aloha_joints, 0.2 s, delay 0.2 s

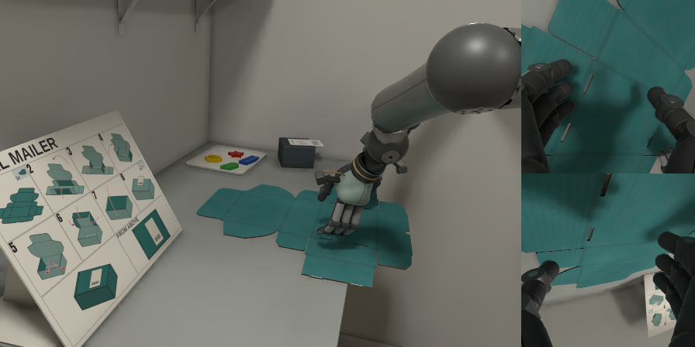R joints 91 71 -122 120 -20 -16 15, 530 -240 919, 51 40 -77, -37 90 22, 98, tips 0 -60 145, 23 56 146, 0 56 146, -23 56 146. L joints 88 27 -110 106 -42 -28 -81, 565 -6 921, 43 -34 -84, 37 -78 50, 75, tips 0 50 145, 23 -43 147, 0 -43 147, -23 -43 146. Torso joints 790. Base. Camera 494 920 1325, 23 -92 -33, -96 -26 7
[1.540, 0.468, -1.927, 1.858, -0.733, -0.481, -1.417, 0.60, 0.000, 0.050, 0.145, 0.023, -0.043, 0.147, 0.000, -0.043, 0.147, -0.023, -0.043, 0.146, 1.584, 1.236, -2.129, 2.088, -0.357, -0.276, 0.270, 0.78, 0.000, -0.060, 0.145, 0.023, 0.056, 0.146, 0.000, 0.056, 0.146, -0.023, 0.056, 0.146, 0.790, 0.000, 0.000, 0.000]

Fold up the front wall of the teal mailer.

[1.461, 0.394, -1.774, 1.830, -0.911, -0.469, -0.765, 0.37, 0.000, 0.038, 0.145, 0.023, -0.024, 0.147, 0.000, -0.024, 0.147, -0.023, -0.024, 0.146, 1.424, 1.398, -2.152, 2.294, -0.128, -0.376, -0.305, 0.63, 0.000, -0.049, 0.144, 0.023, 0.046, 0.147, 0.000, 0.046, 0.147, -0.023, 0.046, 0.147, 0.790, 0.000, 0.000, 0.000]
